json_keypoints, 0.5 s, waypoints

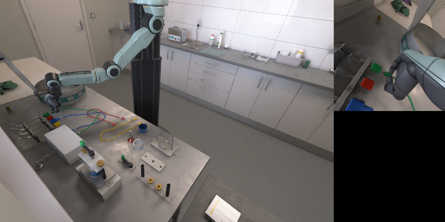R 174 -698 37, 26 5 -97, -85 -47 -25, 0, tips 22 43 127, 25 68 129, 8 54 76, -14 52 67. Base. Camera 1232 -342 745, -74 32 -59, 35 94 7
{"arm": {"points": [143.1, -703.7, 152.3, 182.4, -693.2, 39.0, 165.5, -702.6, 34.0], "thumb": [21.8, 43.1, 126.9], "index": [24.8, 67.7, 129.4], "middle": [8.5, 53.8, 75.6], "ring": [-14.3, 51.6, 66.9]}, "base": [0.0, 0.0, 0.000]}

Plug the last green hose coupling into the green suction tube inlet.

{"arm": {"points": [148.9, -712.2, 153.4, 188.0, -701.9, 40.0, 171.1, -711.3, 35.0], "thumb": [27.2, 69.4, 109.4], "index": [30.8, 41.6, 110.6], "middle": [8.5, 53.8, 75.5], "ring": [-14.3, 51.7, 66.8]}}
